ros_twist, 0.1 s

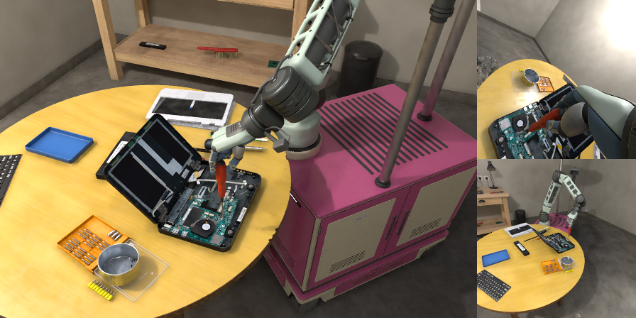R 681 289 957, 7 -10 -99, 93 -36 10, 3, tips 14 33 104, 16 62 108, 5 34 54, -8 32 49, -18 32 45. Camera 917 862 1523, -32 -68 -66, -91 42 0

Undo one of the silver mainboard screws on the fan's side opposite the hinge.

twist: {linear: {x: 0.004, y: 0.015, z: -0.004}, angular: {x: 0.00, y: -0.01, z: -1.21}}
gripper: {position: 0.000}
thumb: {thumb_x: 0.000, thumb_y: 0.000, thumb_z: 0.000}
index: {index_x: 0.000, index_y: 0.000, index_z: 0.000}
middle: {middle_x: 0.000, middle_y: 0.000, middle_z: 0.000}
ring: {ring_x: 0.000, ring_y: 0.000, ring_z: 0.000}
little: {little_x: 0.000, little_y: 0.000, little_z: 0.000}
